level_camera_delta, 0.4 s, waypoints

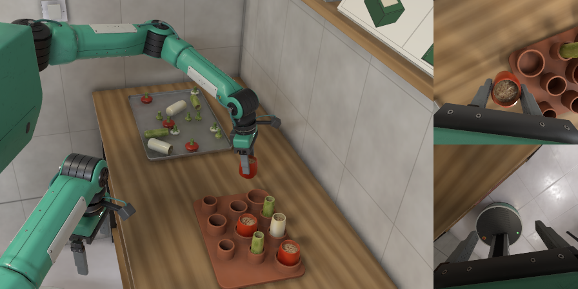R -228 814 753, 0 100 0, -19 0 -98, 110. L 139 903 1195, 16 99 -5, -29 -1 -96, 52. Base. Camera 1854, 3 57 82, 100 -5 0

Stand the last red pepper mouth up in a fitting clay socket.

R500500500500500500500 L531503431500502500497 B500499500
